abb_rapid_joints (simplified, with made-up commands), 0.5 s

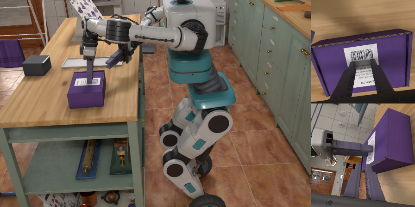R joints 50 63 -82 134 -21 -15 -16, 418 -17 116, 54 83 -17, 0 -20 -98, 12. L joints 107 21 -106 92 -82 77 -110, 504 71 87, 15 0 -99, -2 100 0, 36. Torso joints 284. Base. Camera 254 1517 762, -3 -87 -50, -100 6 -4
T_ROB_R: MoveAbsJ [50.0,62.8,-81.9,134.3,-20.9,-15.3,-15.7], v10, fine, tool0;
T_ROB_R: g_MoveTo 12.0;
T_ROB_L: MoveAbsJ [107.1,21.3,-106.4,92.1,-82.2,76.9,-109.9], v10, fine, tool0;
T_ROB_L: g_MoveTo 35.9;
Set_torso [284.2];
Set_base [0.0,0.0,0.0];

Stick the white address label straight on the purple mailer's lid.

T_ROB_R: MoveAbsJ [50.0,62.8,-82.0,134.3,-20.8,-15.3,-15.8], v10, fine, tool0;
T_ROB_L: MoveAbsJ [108.8,22.9,-105.6,97.9,-81.6,77.8,-106.1], v60, fine, tool0;
T_ROB_L: g_MoveTo 36.0;
Set_base [-0.1,0.0,0.0];
